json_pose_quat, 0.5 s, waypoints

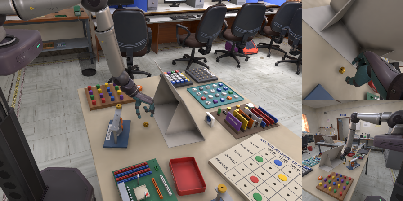R 593 109 71, 7 -29 -96, 97 25 -1, 30, tips 15 16 125, 15 78 125, 7 44 74, -10 40 66, -22 39 60. Camera 604 -729 749, 1 82 -57, 100 1 4
{"arm": {"position": [0.593, 0.109, 0.071], "rotation": [0.117, 0.603, 0.783, -0.094], "gripper": 0.030, "thumb": [0.015, 0.016, 0.125], "index": [0.015, 0.078, 0.125], "middle": [0.007, 0.044, 0.074], "ring": [-0.010, 0.040, 0.066], "little": [-0.022, 0.039, 0.060]}}

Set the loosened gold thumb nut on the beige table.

{"arm": {"position": [0.594, 0.112, 0.051], "rotation": [0.307, 0.564, 0.730, -0.233], "thumb": [0.015, 0.015, 0.125], "middle": [0.007, 0.044, 0.073], "little": [-0.021, 0.039, 0.060]}}
